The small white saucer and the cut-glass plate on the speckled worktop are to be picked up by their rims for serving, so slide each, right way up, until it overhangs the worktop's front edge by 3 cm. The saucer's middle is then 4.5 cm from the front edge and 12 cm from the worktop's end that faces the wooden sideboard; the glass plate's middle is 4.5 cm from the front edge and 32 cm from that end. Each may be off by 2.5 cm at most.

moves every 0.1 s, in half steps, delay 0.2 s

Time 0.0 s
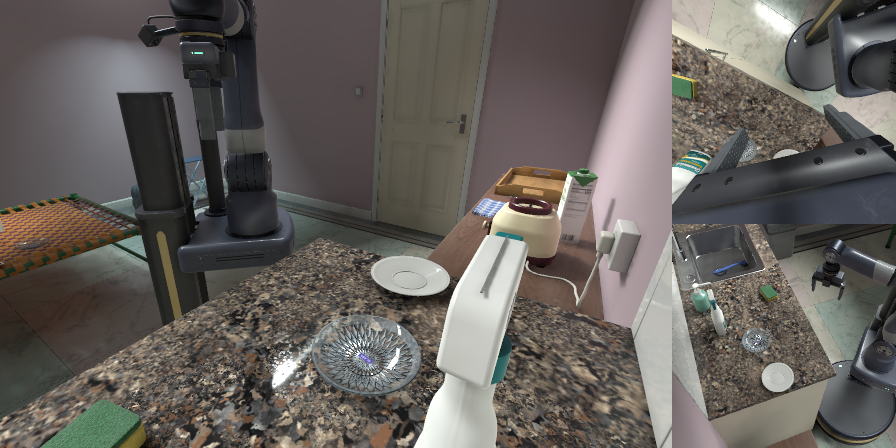C523 R452519396501600499481501598110e443462480

hold
R510504500500502497500
R524512497501508496500
R546522494499512494500
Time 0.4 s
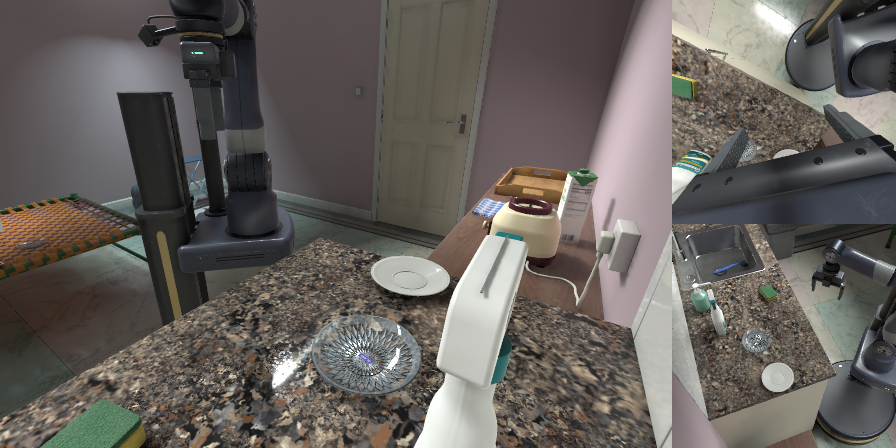C523 R453520396501600499481501598110e443462480

R567530491499512492500
R585538491499512492500
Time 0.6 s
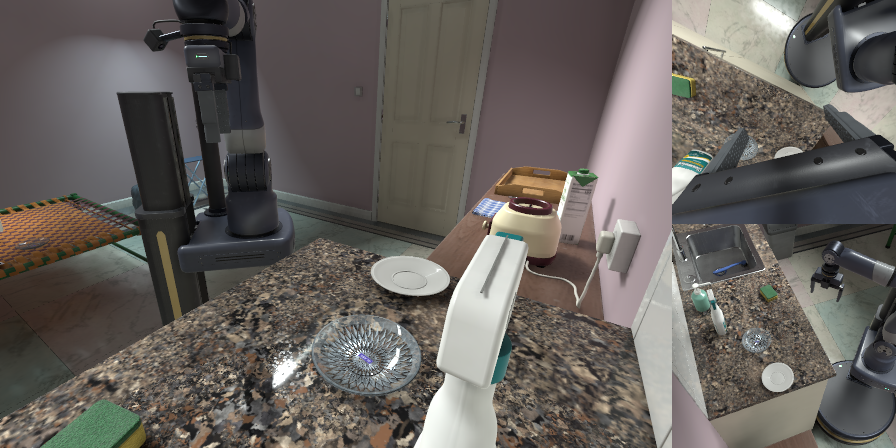C523 R458522395503600499486501599110e443462479

R596544490499514492500
R601548489499514492500
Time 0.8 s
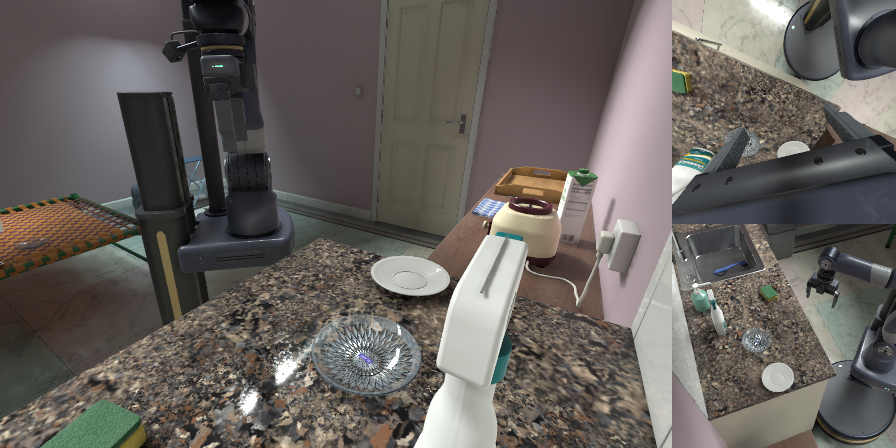C523 R467526394506600499490502599110e443462477

R603548490500514490500
R601548489500514490500
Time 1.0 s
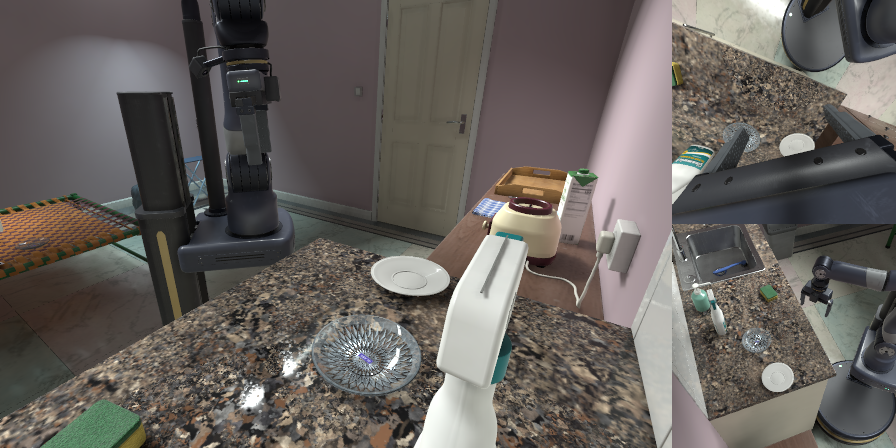C523 R478531393509600498496503600110e445462473

R602548487498512489500
R602550487498512489500
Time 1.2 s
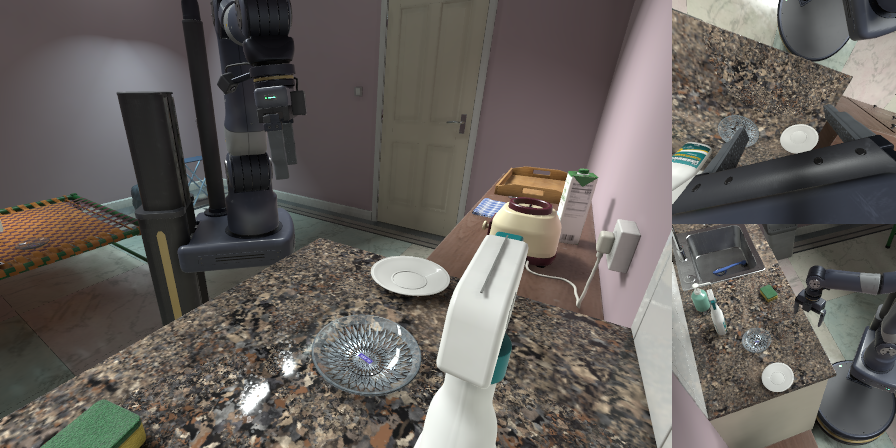C523 R489537392512599497501503600110e447463469

R601552489499514492500
R601552489499514492500
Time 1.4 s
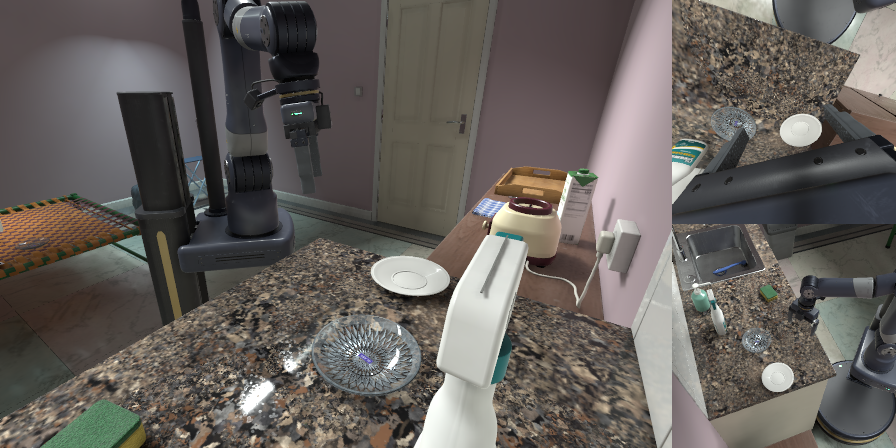C523 R500542390516599496506503600110e450463464

R600552487498514489500
R598554486498514489500
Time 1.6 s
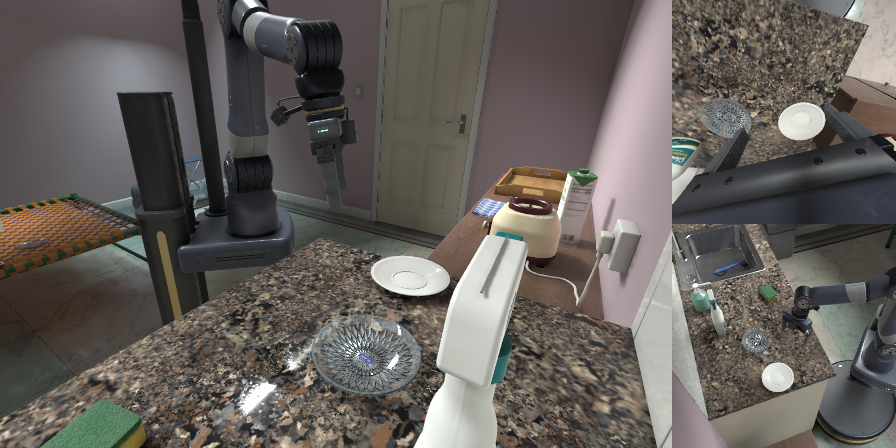C523 R511548389518598495511503599110e455465459

R598556486498514489500
R597556488500514490500
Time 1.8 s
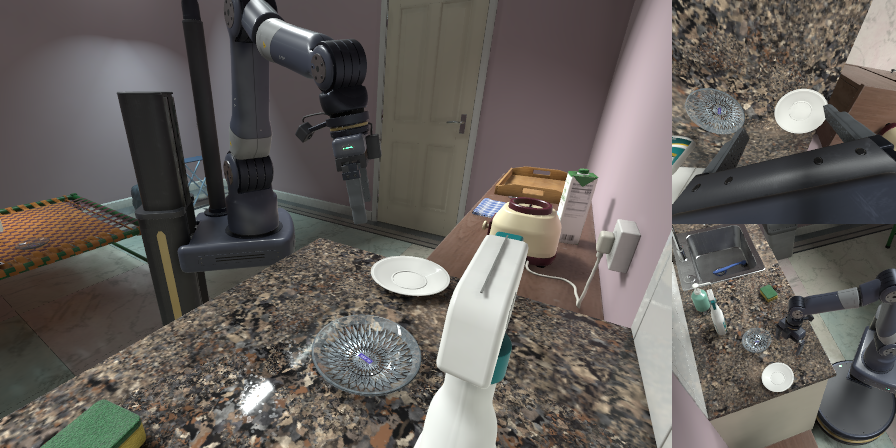C523 R522554388522597494517503599110e461467454

R597558488499514492500
R594560488497512490500
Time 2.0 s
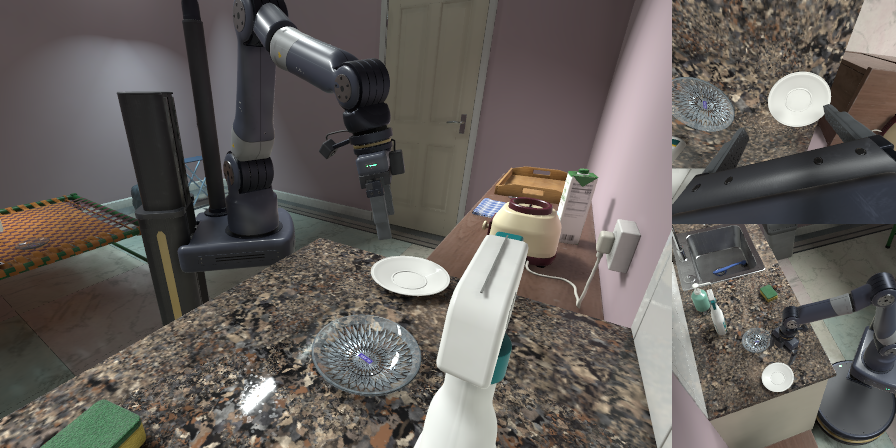C523 R532560387524597493522502598110e467470450

R590560488498512489500
R580554488498514489500
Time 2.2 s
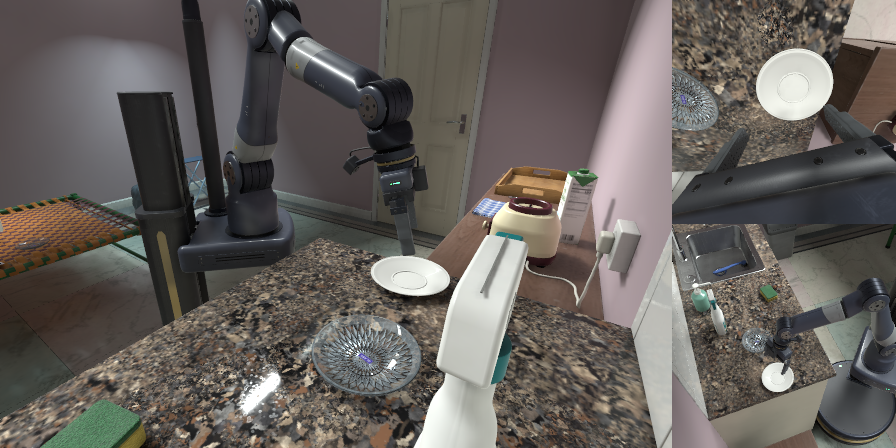C523 R543567386527596491527502596110e474473445

R569548490498514489500
R552538493499512492500
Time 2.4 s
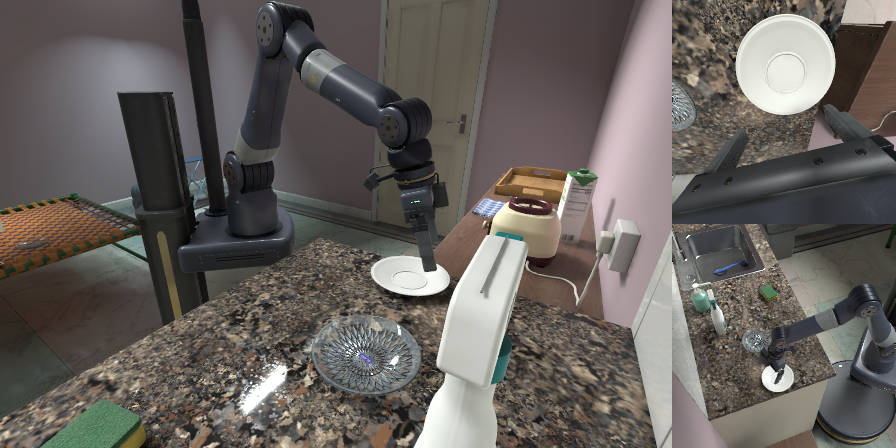C523 R552573384530595489532501595110e480478442

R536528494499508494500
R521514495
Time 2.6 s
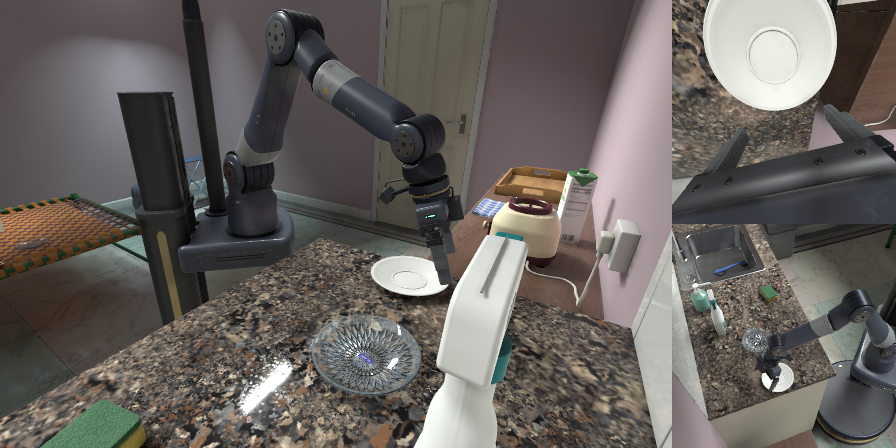C523 R558578384532594487536500593110e484481440

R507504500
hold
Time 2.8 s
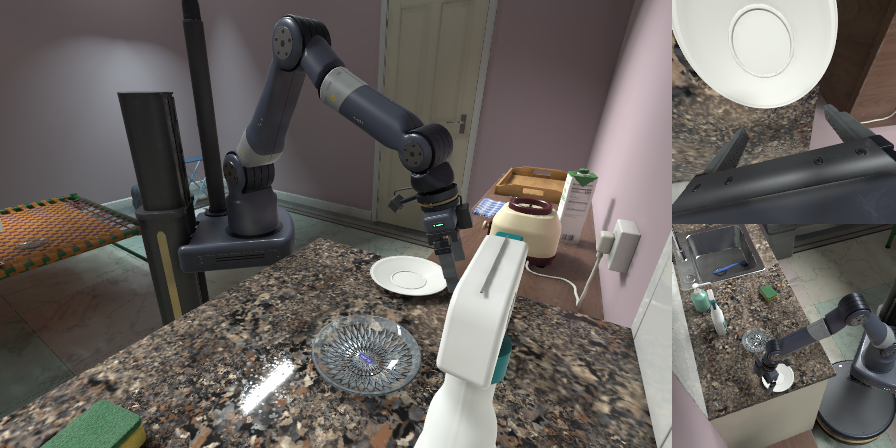C523 R560580383533594487538500593110e486482439

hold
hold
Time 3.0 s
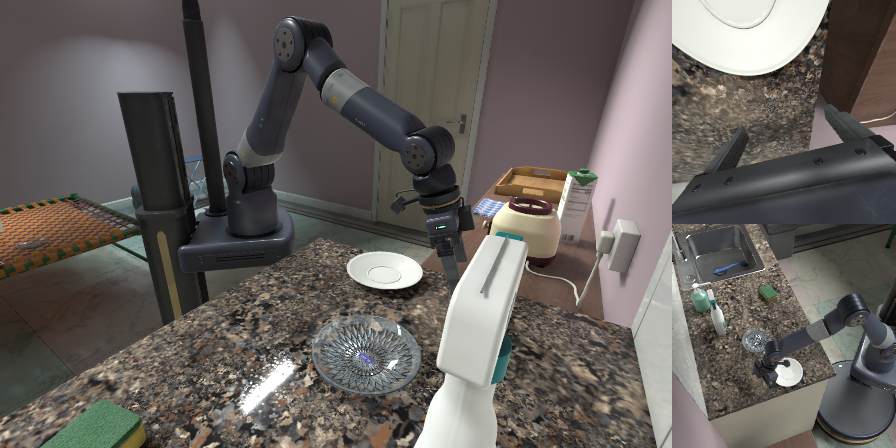C523 R561580383533593487538500593110e486482439

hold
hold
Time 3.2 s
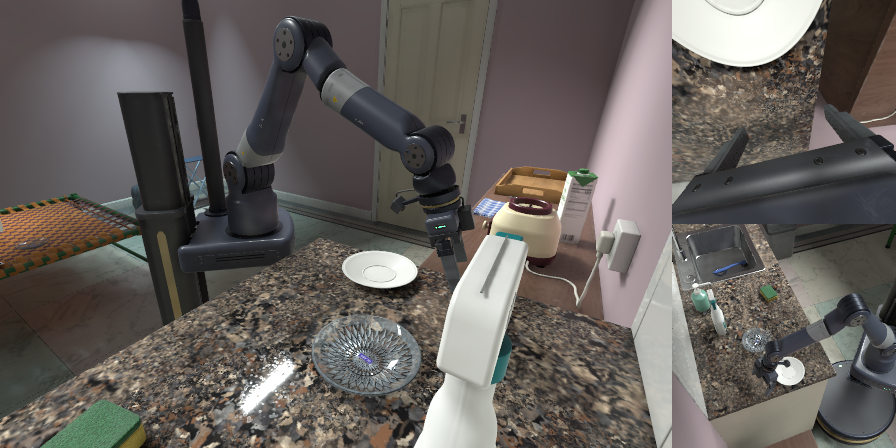C523 R561580383533593487538500593110e486482439

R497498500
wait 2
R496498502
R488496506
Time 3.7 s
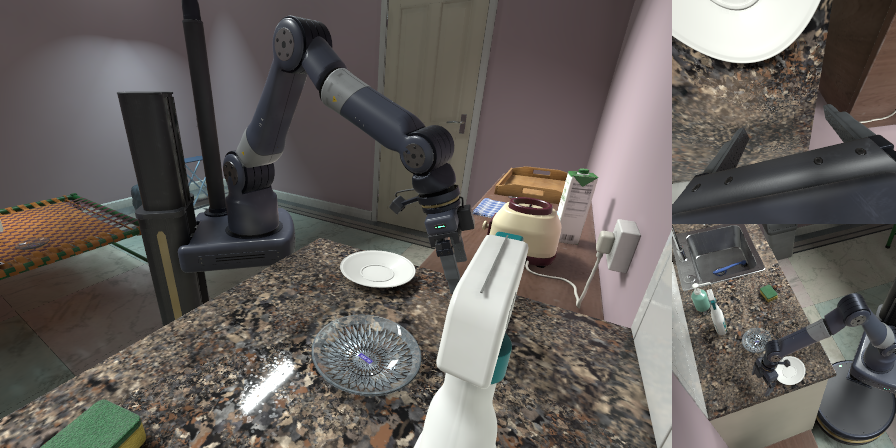C523 R560580383533593487538500593110e486482439

R480496511
R467494516
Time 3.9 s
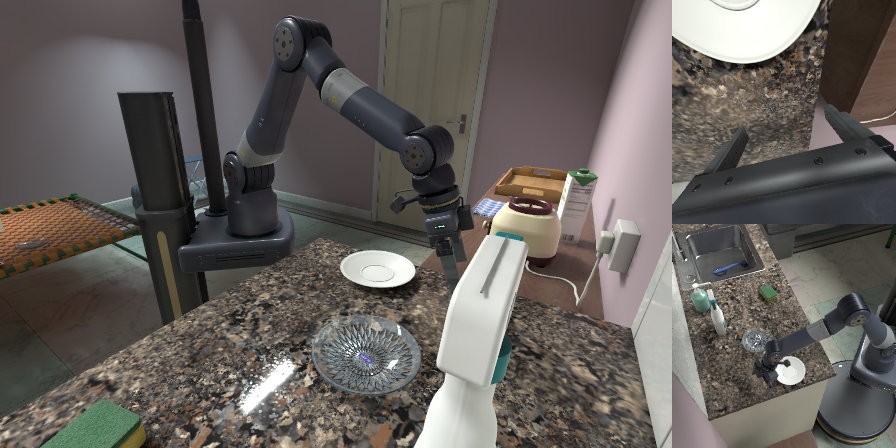C523 R560580383533593487538500593110e485482440

R455494522
R454496524
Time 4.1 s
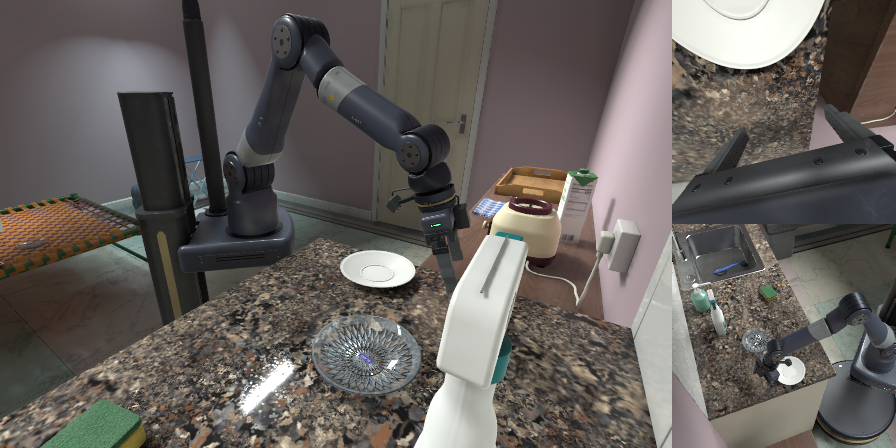C523 R558579384533593486538500593110e483480441

R459500520
R467502516
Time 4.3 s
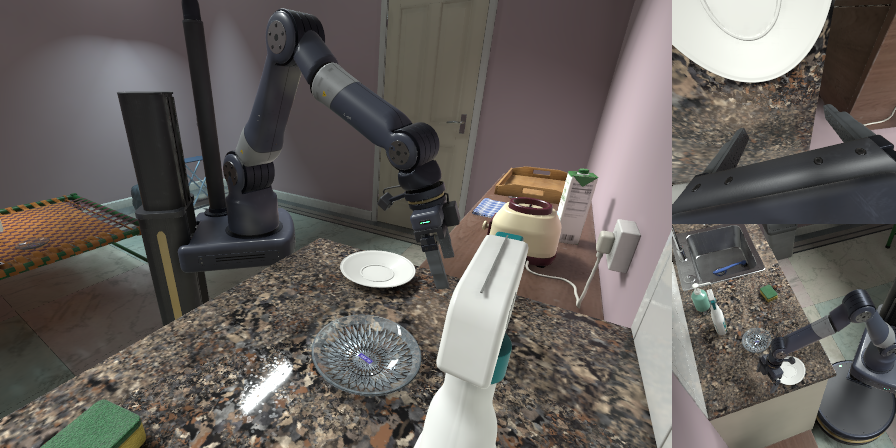C523 R552579387533593486538500593110e480477443

R476502513
hold
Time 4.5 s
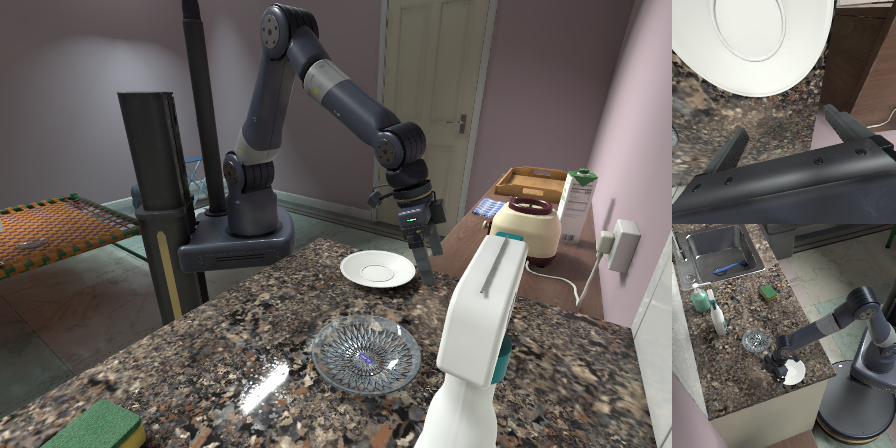C523 R548579389533593486538500593110e478475444

R496500502
hold
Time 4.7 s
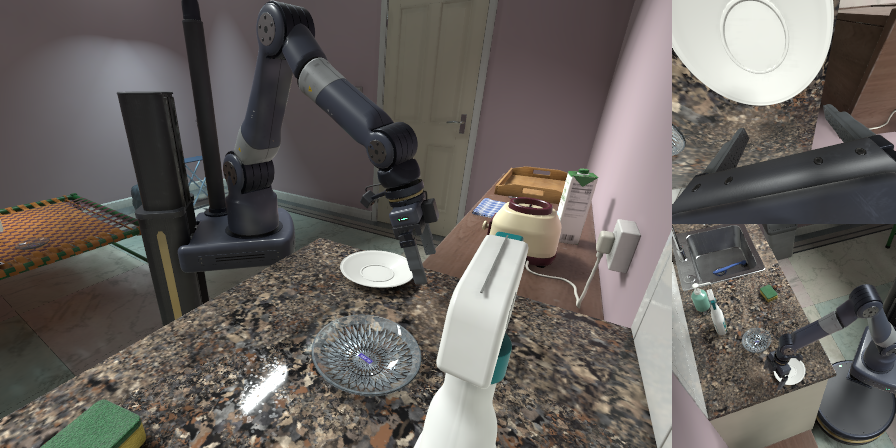C523 R546579390533593486538500593110e477475445

hold
R500514500
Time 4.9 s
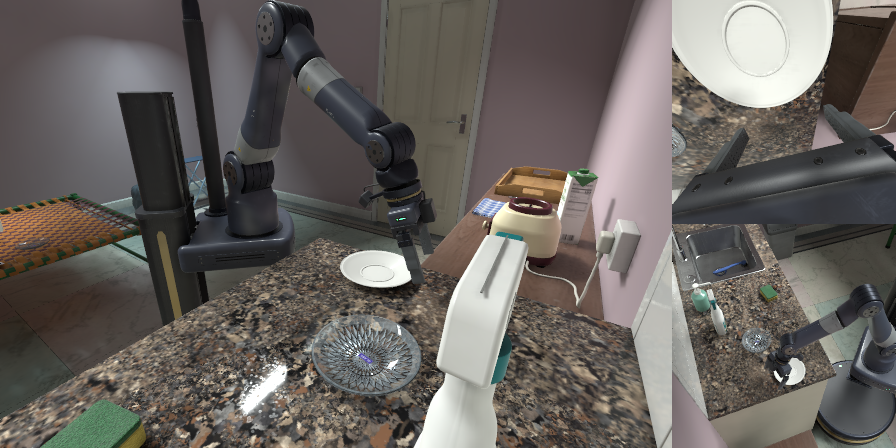C523 R546579390533593486538500593110e477475445

R500528500
R493534503
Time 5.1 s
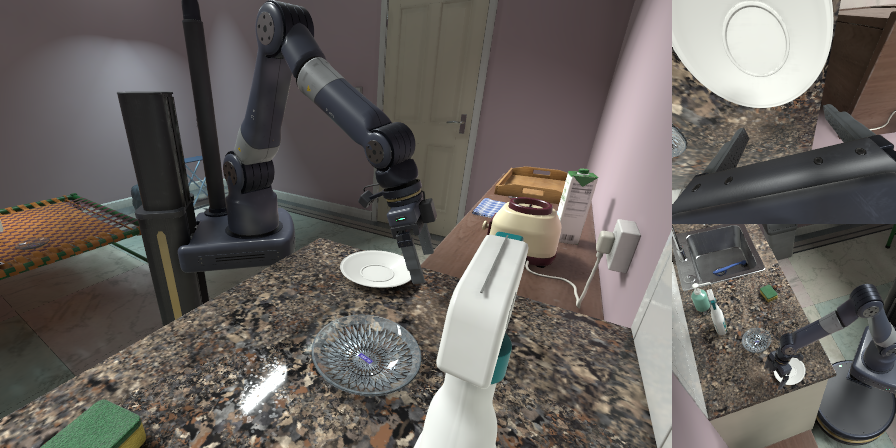C523 R546580390533593486538500593110e477475444

R484530508
R475518511
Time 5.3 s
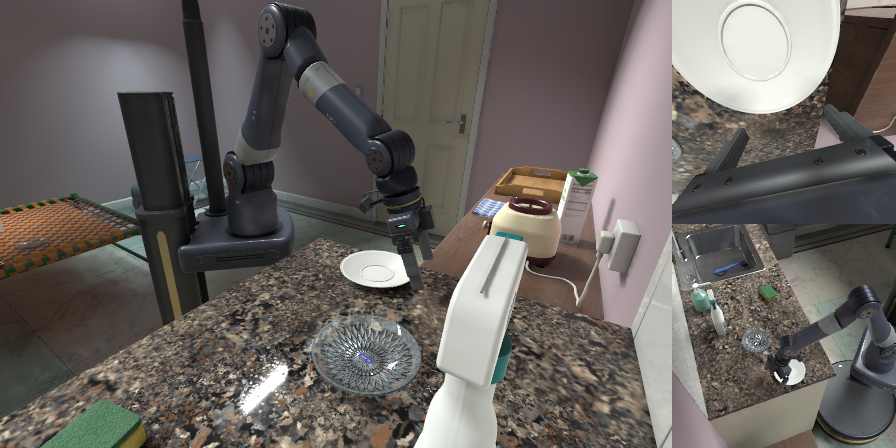C523 R546584390533593486538500593110e479476443

R469506512
R466500513
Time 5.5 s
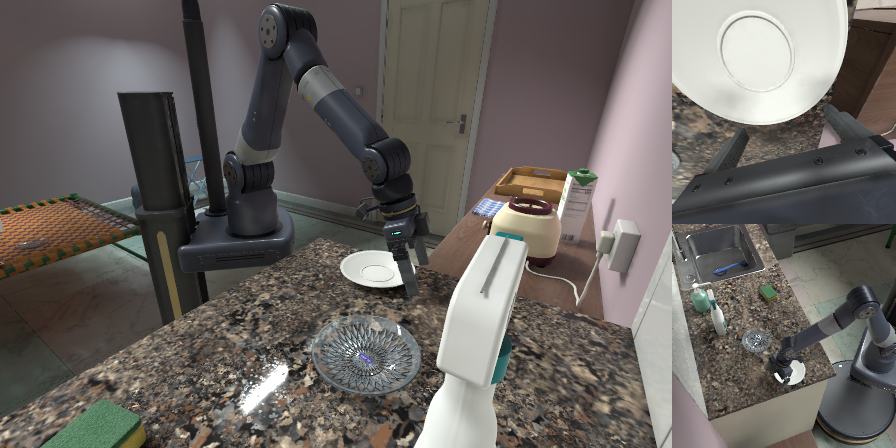C523 R543587391533593486538500593110e478476443

R464498516
R453498521
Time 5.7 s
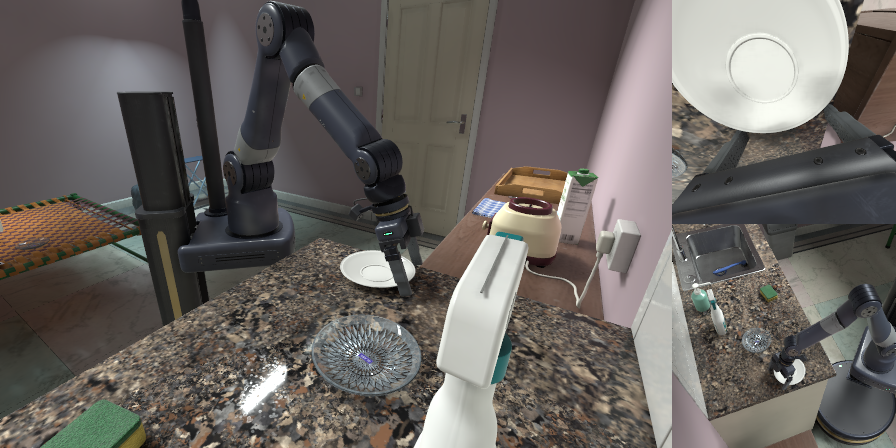C523 R540587392533593486538500593110e476475444

R443500525
R437500526
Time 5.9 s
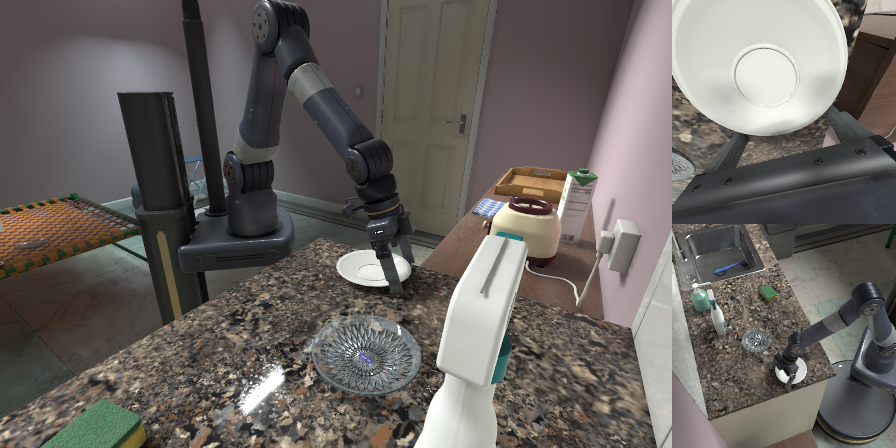C523 R535587394533593486538500593110e473473446

R434500527
R435500525
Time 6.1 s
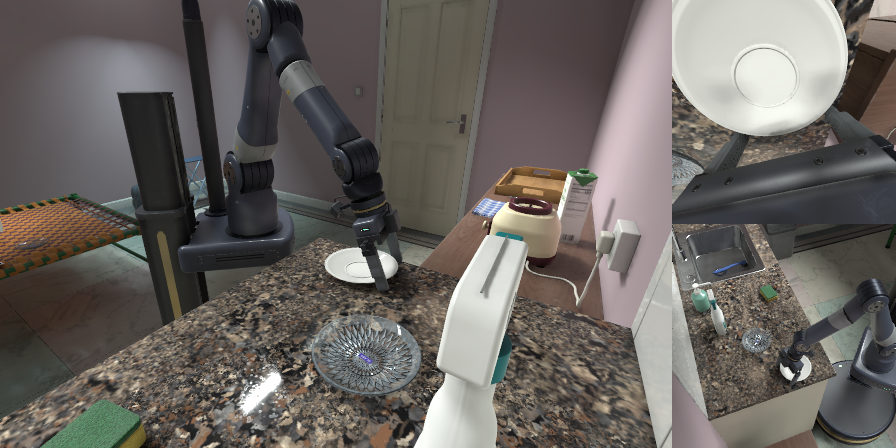C523 R528587397533593486538500593110e469471448

R434500527
R437498526500498500500
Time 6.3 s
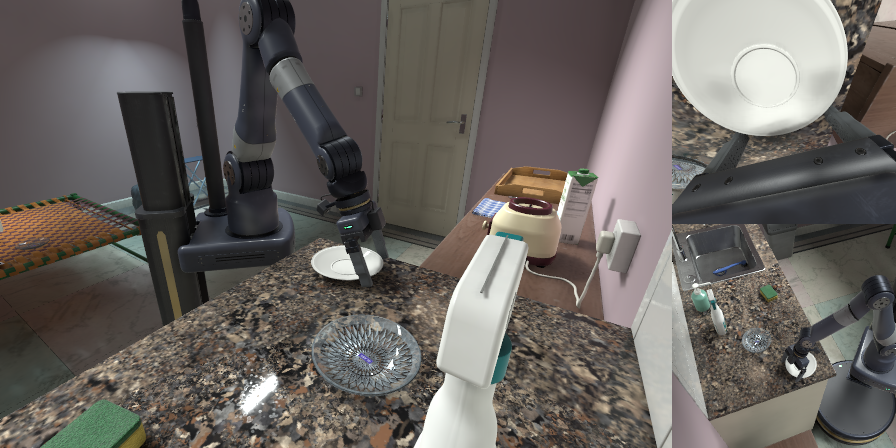C523 R521587400533593486538500593110e465469451

R439498528
R444500524
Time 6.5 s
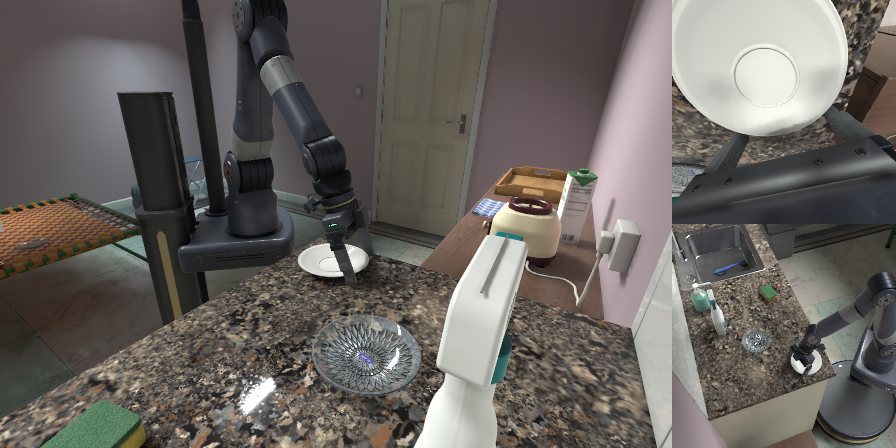C523 R514587403533593486537500593110e461467454

R452500520
R462500515
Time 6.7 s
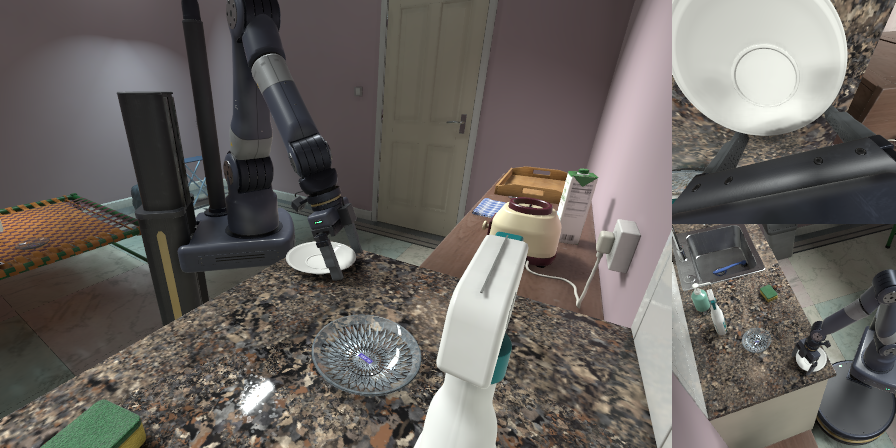C523 R508587405534593486537500593110e458466456

R473500510
R487500505
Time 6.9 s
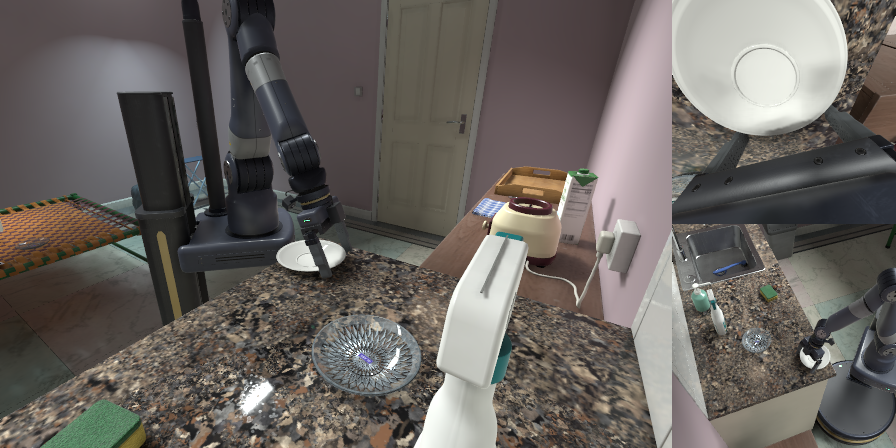C523 R504587407533593486537500593110e456465458

hold
hold
